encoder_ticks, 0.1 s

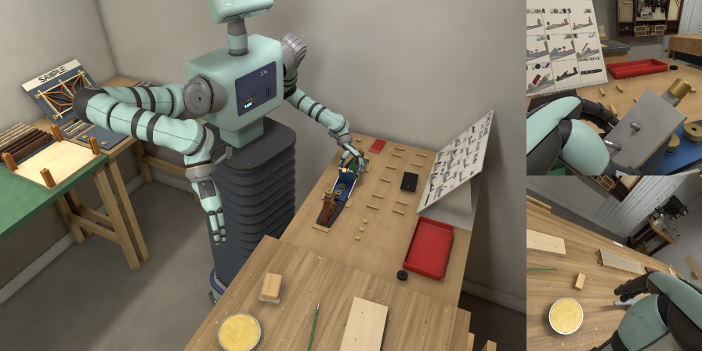R joints 30 114 -28 118 -122 73 -136, 396 -466 420, 0 0 -100, 87 -50 0, 81, tips 13 -10 103, 18 89 104, 3 90 105. L joints -31 26 0 110 74 -39 17, 279 283 62, 20 -64 -74, -96 -29 -1, 55, tips 12 -5 104, 20 -73 105, 5 -73 106. Torso joints 433. Base. Camera 935 -827 1081, -56 54 -63, 72 70 -5
2389,3340,1731,3388,663,2879,497,81,13,-10,103,18,89,104,3,90,105,1698,2342,2050,3304,2887,1607,2245,55,12,-5,104,20,-73,105,5,-73,106,433,0,0,2048

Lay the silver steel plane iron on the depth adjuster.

2389,3340,1731,3388,663,2879,497,81,13,-10,103,18,89,104,3,90,105,1698,2342,2050,3305,2886,1606,2246,64,12,2,104,20,-79,105,5,-79,106,433,0,0,2048
